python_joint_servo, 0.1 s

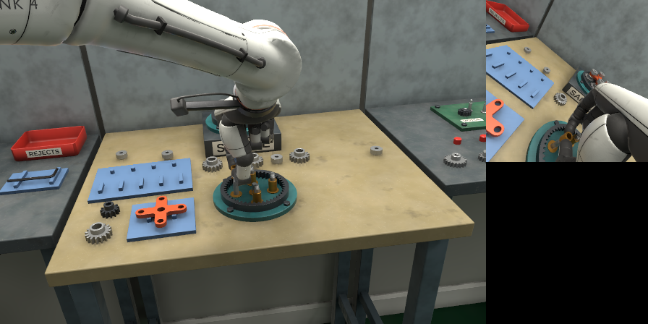R joints 38 14 100 30 52 -88, 608 -274 901, 7 0 -100, 98 18 7, 1, tips 25 50 154, 26 81 157, 9 64 90, -14 60 80, -31 59 73. Torso joints 363. Base. Camera -70 -291 1289, 88 1 -47, -2 -100 -6
arm.servo_j([0.669, 0.243, 1.752, 0.520, 0.908, -1.544])
arm.gripper.move(0.001)
arm.move_thumb(0.025, 0.050, 0.154)
arm.move_index(0.026, 0.081, 0.157)
arm.move_middle(0.009, 0.064, 0.090)
arm.move_ring(-0.014, 0.060, 0.080)
arm.move_little(-0.031, 0.059, 0.073)
torso.move(0.363)
base.move(0.000, 0.000, 0.000)

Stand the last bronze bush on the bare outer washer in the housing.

arm.servo_j([0.670, 0.249, 1.760, 0.533, 0.897, -1.554])
arm.gripper.move(0.000)
arm.move_thumb(0.025, 0.057, 0.151)
arm.move_index(0.027, 0.075, 0.154)
arm.move_middle(0.009, 0.063, 0.090)
arm.move_ring(-0.014, 0.061, 0.079)
arm.move_little(-0.030, 0.059, 0.073)
